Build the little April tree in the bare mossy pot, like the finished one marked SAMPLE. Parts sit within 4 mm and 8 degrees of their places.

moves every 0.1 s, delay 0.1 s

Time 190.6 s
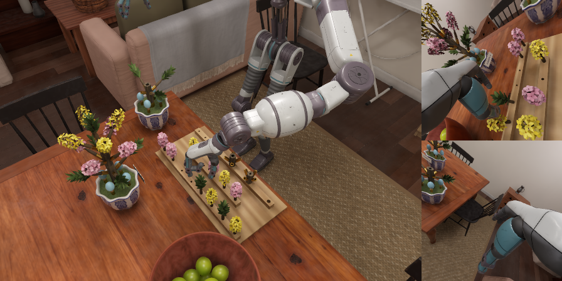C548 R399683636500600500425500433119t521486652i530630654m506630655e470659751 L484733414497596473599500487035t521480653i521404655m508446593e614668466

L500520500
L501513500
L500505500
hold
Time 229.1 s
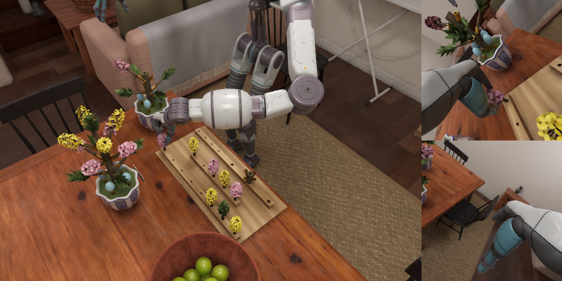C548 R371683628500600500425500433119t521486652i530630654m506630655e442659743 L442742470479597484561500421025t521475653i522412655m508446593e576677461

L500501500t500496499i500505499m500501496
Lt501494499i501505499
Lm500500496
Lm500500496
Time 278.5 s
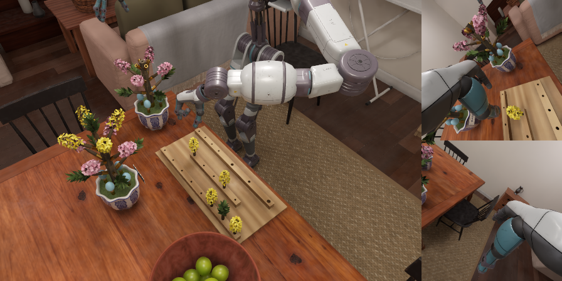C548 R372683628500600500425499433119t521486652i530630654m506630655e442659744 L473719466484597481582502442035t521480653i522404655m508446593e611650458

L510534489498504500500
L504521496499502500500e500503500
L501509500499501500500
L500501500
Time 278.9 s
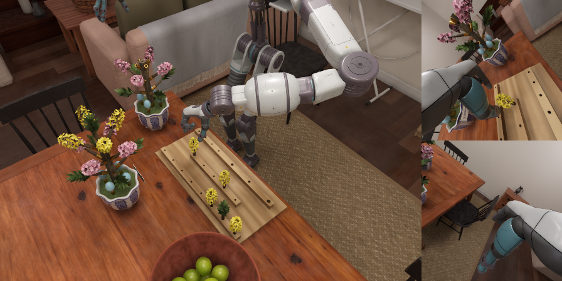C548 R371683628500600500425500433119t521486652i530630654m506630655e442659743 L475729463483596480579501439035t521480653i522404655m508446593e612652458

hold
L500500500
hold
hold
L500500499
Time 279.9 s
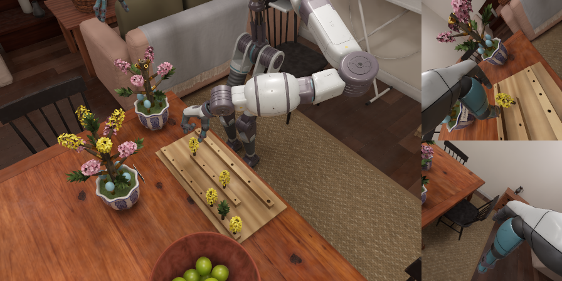C548 R371683628500600500425500433119t521486652i530630654m506630655e442659743 L475730463483596479579501439035t521480653i522404655m508446593e612652458

L501523500
L500523501
L500520501
L500516501
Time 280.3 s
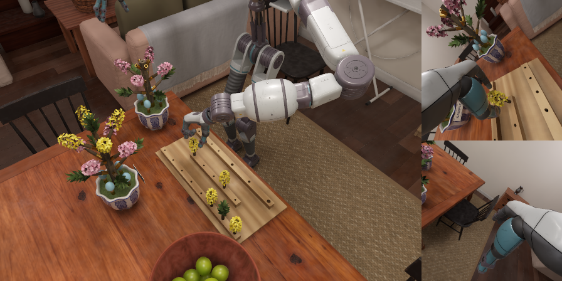C548 R371683628500600500425500433119t521486652i530630654m506630655e442659743 L475740463484597480579501439035t521480653i522404655m508446593e611656459

L500508500
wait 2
Lt500498500i500502500
L500501500t500495500i500505500
hold
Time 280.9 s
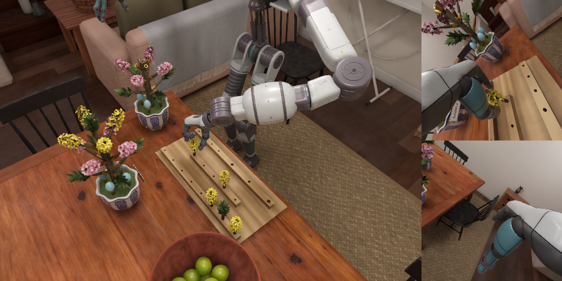C548 R371683628500600500425500433119t521486652i530630654m506630655e442659743 L475742463483596479579501439034t521479653i522405655m508446593e610657459

Lt500496500i500505500
Lt500496500i500505500
Li500505500
Lt500496500i500505500
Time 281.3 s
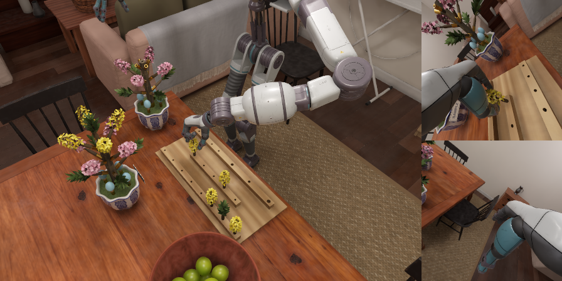C548 R371683628500600500425500433119t521486652i530630654m506630655e442659743 L475742463483596479579501439025t521474653i522411655m508446593e610657459

Lt500496500i501505500
Lt500501500i500501500
Lt501497499i501504499m500500499
Li500505499m500501496
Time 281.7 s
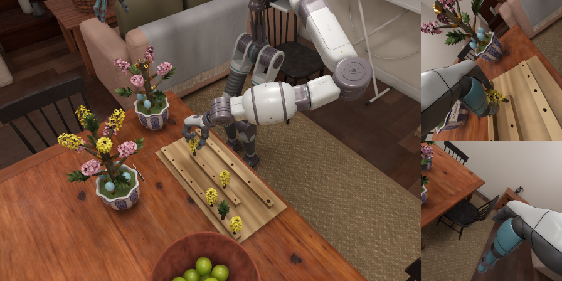C548 R371683628500600500425500433119t521486652i530630654m506630655e442659743 L475742463483596479579501439023t521473653i523414655m508446593e610657459

Lt500494499
Lm500500496
Lm500500496
Li501505499m500500496
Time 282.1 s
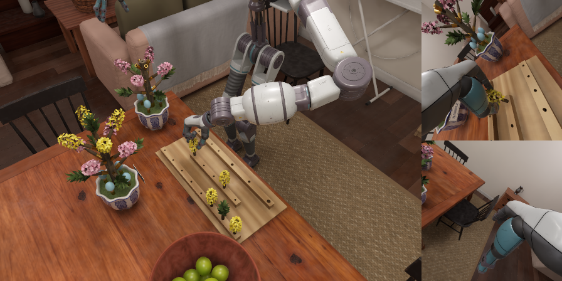C548 R371683628500600500425500433119t521486652i530630654m506630655e442659743 L475742463483596479579501439021t521471653i522415655m509446587e610657459

L500498500t501496500m500500497
L500487500
L500475500m500499498
L499464500501501501500
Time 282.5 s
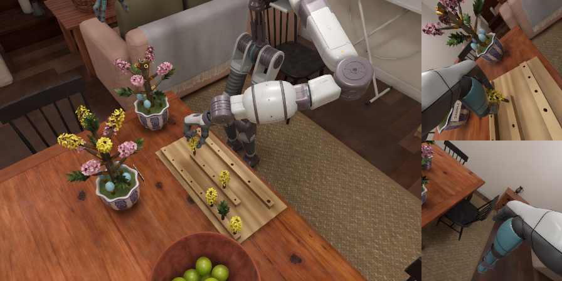C548 R371683628500600500425500433119t521486652i530630654m506630655e442659743 L475736463483596479579501439020t522471653i523416655m509446584e611655459

L498457502504502503500e506483498
L495451504506503505500
L493448506507503506500
L490450511508504507500
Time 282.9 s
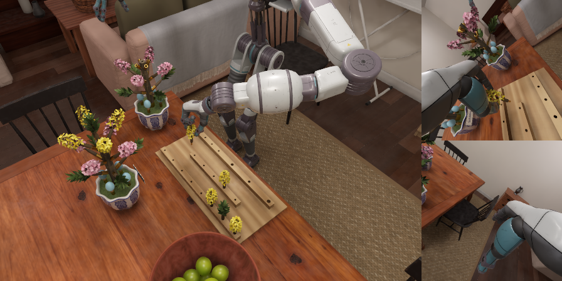C548 R371683628500600500425500433119t521486652i530630654m506630655e442659743 L473717465476596487577510437020t522471653i523416655m509445583e614649459

L487449513508504508500
L485451515508505508500
L483452516509505508500e492497496
L481454518509505508500e489498496
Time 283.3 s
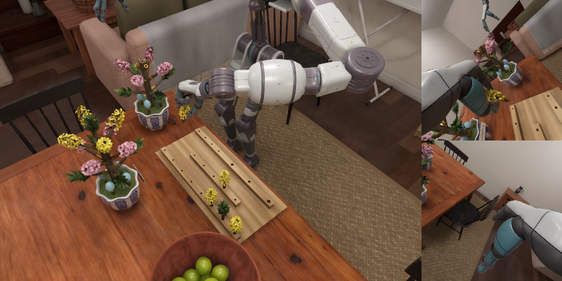C548 R372683628500600500425500433119t521486652i530630654m506630655e442659743 L467695472465594499570526434020t522471653i523416655m509445583e613647458

L479455520509505508500e487502496
L478456522510505509500e484505497
L477460523510505509500
L475460525509504509500
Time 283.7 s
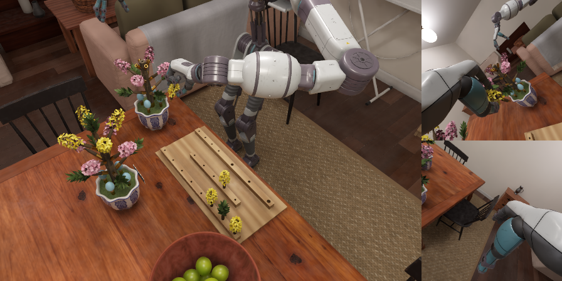C548 R371683628500600500425500433119t521486652i530630654m506630655e442659743 L457676481454588514561543433020t522471653i523416655m509445583e607649456

L474463527508504508500
L473466528508504507500
L473470528507503506500e471508496
L476480526505502505500e474506497
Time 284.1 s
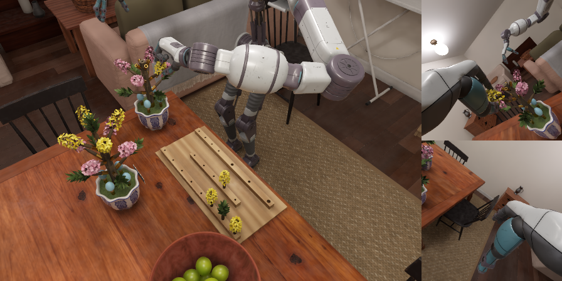C548 R371683628500600500425500433119t521486652i530630654m506630655e442659743 L445661493446580526552556436020t522471653i523416655m509445583e595653454

L481488522504502504500e479507499
L487496515503501503500e486507500
L493502509502501502500
hold
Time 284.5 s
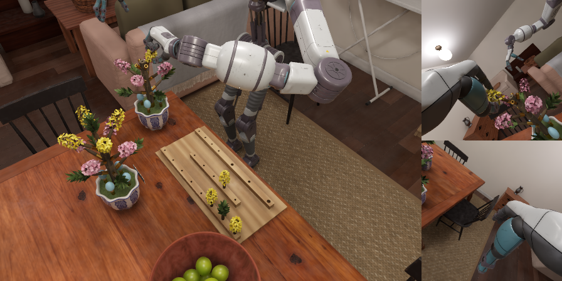C548 R371684628500600500425500433119t521486652i530630654m506630655e442659743 L439658500444577531549560437020t522471653i523416655m509445583e588655454

hold
L500500500
hold
hold
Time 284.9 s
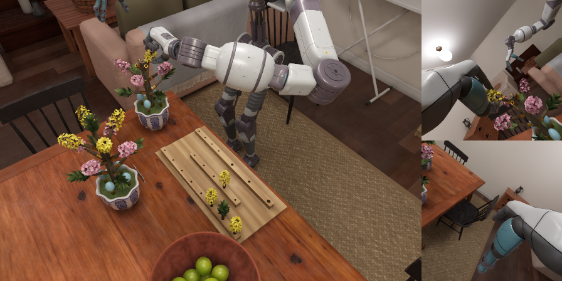C548 R371683628500600500425500433119t521486652i530630654m506630655e442659743 L439658501444577531548561437020t522471653i523416654m509445583e588656454

hold
L499504501
L498508503499499501500
L497508504t500495499
L498505503
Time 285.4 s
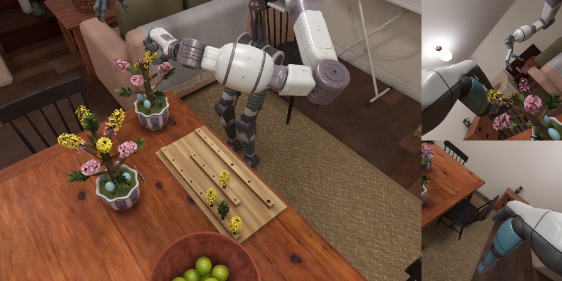C548 R371683628500600500425500433119t521486652i530630654m506630655e442659743 L438661501443576530548561437020t522471653i523416654m509445583e588657454

L498504503
L498505503
L497506504
L497507504
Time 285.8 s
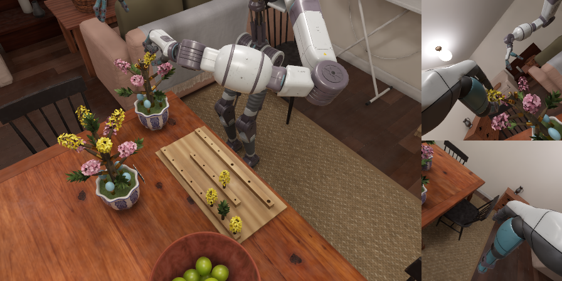C548 R371683628500600500425500433119t521486652i530630654m506630655e442659743 L437662503443576530548561437019t522470653i523416655m509445583e587658454

L497508505
L497508505
L498505503
hold
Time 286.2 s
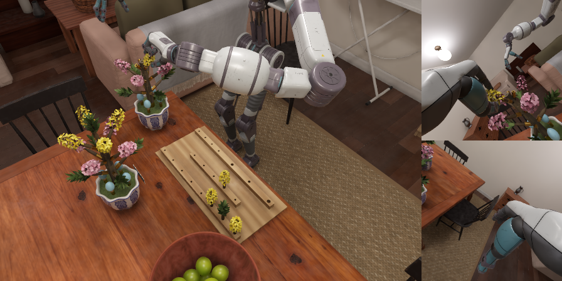C548 R371683628500600500425500433119t521486652i530630654m506630655e442659743 L436666504443576530548561437019t522470653i523416654m509445583e586660455

hold
hold
Lt500498500i500503500
Lt500499500i500501500
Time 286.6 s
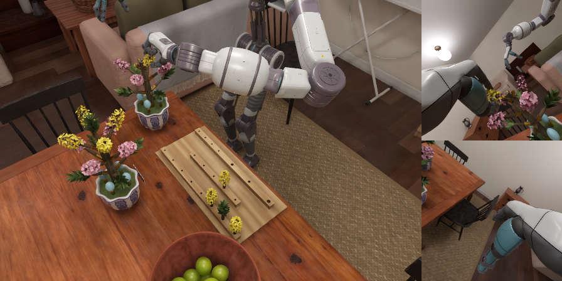C548 R372683628500600500425500433119t521486652i530630654m506630655e442659743 L436666504443576530548561437019t522470653i523416655m509445583e586660455

Lt500501500i500499500
hold
Lt500501500i500499500
Lt500501500i500499500
Lt500504500i499496500
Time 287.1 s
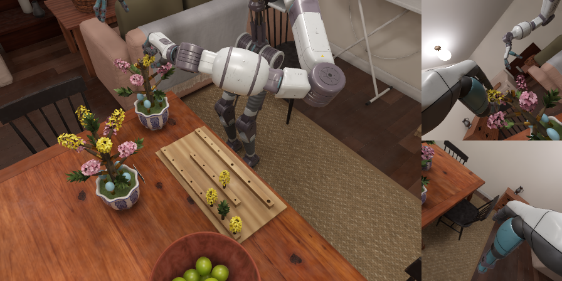C548 R371683628500600500425500433119t521486652i530630654m506630655e442659743 L436666504443576530548561437022t521472653i523414655m509445583e586660455

Lt500505500i499494500m500500504
Lm500500507
Lm500500507
Lm500500505
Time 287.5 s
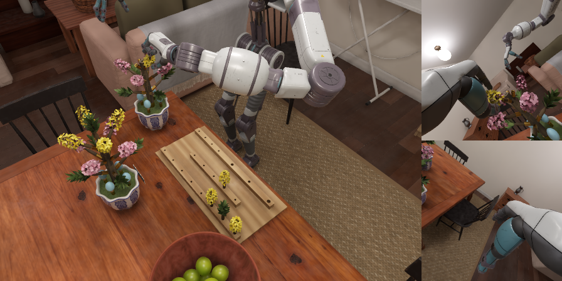C548 R371683628500600500425500433119t521486652i530630654m506630655e442659743 L436666504443576530548561437029t521477653i522408655m509446589e586660455

hold
L501497498t500502500i500498500m500500502
L506487492t500504500i500496500
L513480483499500499500e512484497
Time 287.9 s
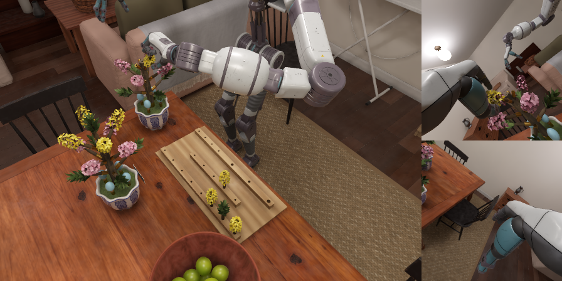C548 R371683628500600500425500433119t521486652i530630654m506630655e442659743 L437664503443576530548561437032t521478653i522406655m509446592e587659455

L522482472497499497500t500502500e522479497
L528491464496498496500e529481499
L531504461496497495500e533486501
L532513460495497495500e533488503
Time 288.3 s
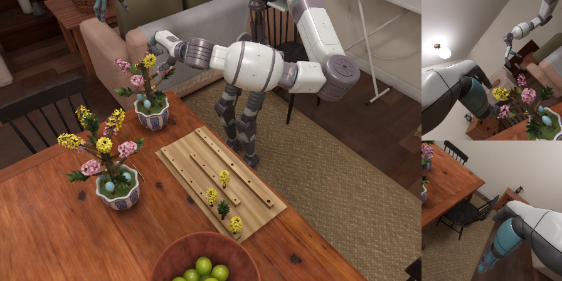C548 R372683628500600500425499433119t521486652i530630654m506630655e442659743 L448660490446581524553555435035t521480653i522404655m509446592e598651454

L531519462495498495500e531489504
L530522463495498494500e528489505
L529526465494497494500e526491506
L528526465493497494500e525491506
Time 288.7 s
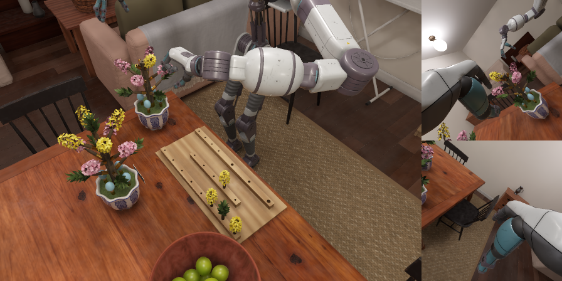C548 R371683628499600500425499433119t521486652i530630654m506630655e442659743 L462669473451586516559546434035t521480653i522404655m509446592e611647457

L528529466493497493500e521490505
L528529467494497493500
L527530467493496493500
L527532468493496493500
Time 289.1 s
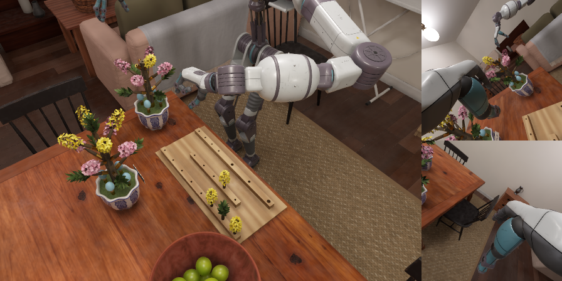C548 R371683628500600500425499433119t521486652i530630654m506630655e442659744 L474682459459591505566533433035t521480653i522404655m509446592e620643459

L527532468493497493500
L527532468493497493500
L526533469494497493500
L526534469494496494500e510494503
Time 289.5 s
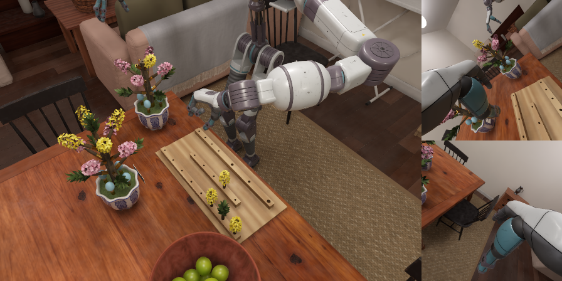C548 R371683628500600500425499433119t521486652i530630654m506630655e442659743 L486696445468595495572521434035t521480653i522404655m509446592e625642462

L525534470493496494500
L525535471493497494500
L524535471494497494500
L524537471495497495500
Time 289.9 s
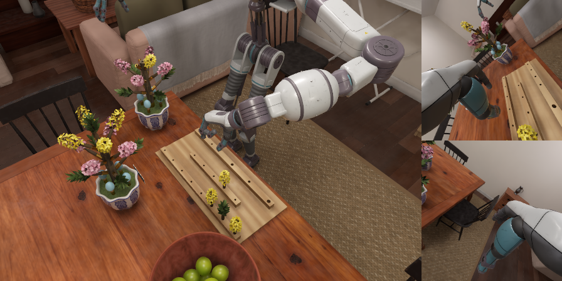C548 R371683628500600500425499433119t521486652i530630654m506630655e442659743 L498711432477596485577509436035t521480653i522404655m509446592e628641463

L522537474495498495500
L520535478495498496500
L514529484496498497500
L509521490
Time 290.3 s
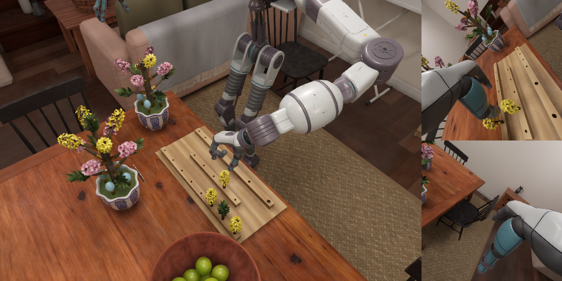C548 R371683628500600500425500433119t521486652i530630654m506630655e442659743 L506726422483596479579501438035t521480653i522404655m509446592e629643464

L503510496499500499500
L501503499499500499500
hold
L500500501
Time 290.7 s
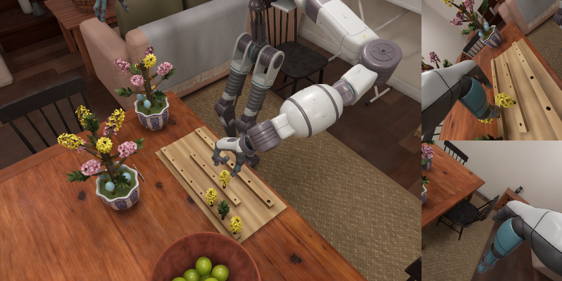C548 R371683628500600500425500433119t521486652i530630654m506630655e442659743 L507728421484596478579499438035t521480653i522404655m509446592e628644464

hold
hold
L500507500
L500517500500499500500
L500523500
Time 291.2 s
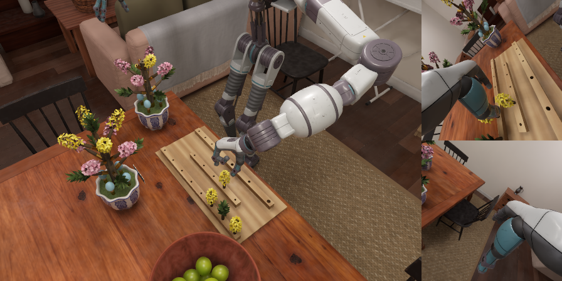C548 R371683628500600500425500433119t521486652i530630654m506630655e442659743 L507730421484596478579499439035t521480653i522404655m509446592e628645464

L500523500e495506499
L500520500e495505499
L500517500e496505500
L500511501
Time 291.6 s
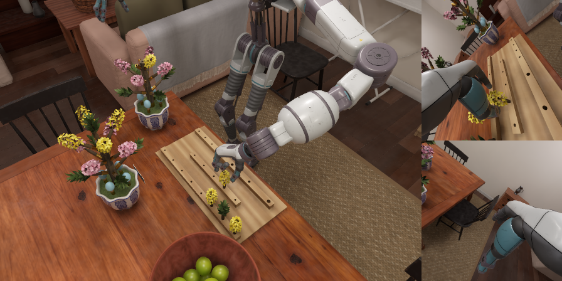C548 R371683628500600500425500433119t521486652i530630654m506630655e442659743 L507740421484596478579499439035t521480653i522404655m509446592e626648463

L500505500500500500500
hold
L500500500t500499500i499501500
Lt500495500i500504500
